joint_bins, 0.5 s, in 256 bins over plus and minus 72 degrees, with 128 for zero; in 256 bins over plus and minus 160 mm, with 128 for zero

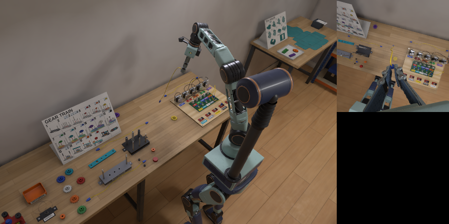R joints -30 19 -53 78 24 83 -55, 536 -44 459, 16 10 -98, 55 -84 0, 11. Torso joints 394. Base. Camera -339 941 1384, 49 -51 -71, -65 -76 9

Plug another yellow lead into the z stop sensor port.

128 128 128 128 128 128 128 0 128 128 128 128
